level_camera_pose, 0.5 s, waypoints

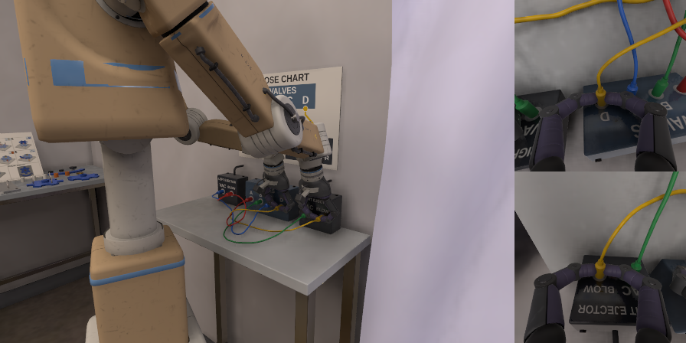R 178 319 818, 22 95 25, -75 0 66, 7, tips 0 -12 129, 0 11 130. L 69 318 916, 13 93 33, -72 -14 67, 7, tips 0 13 130, 0 -10 130. Base. Camera 1257, 0 21 98, 100 0 0
R545580455522595525425500566007t500500500i500500500 L517580479513593533428486567007t500500500i500500500 B500500500

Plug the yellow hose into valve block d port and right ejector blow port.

R545579454522594525425500566012t500497500i500502500 L517579479513594533427486567013t500503500i500497500
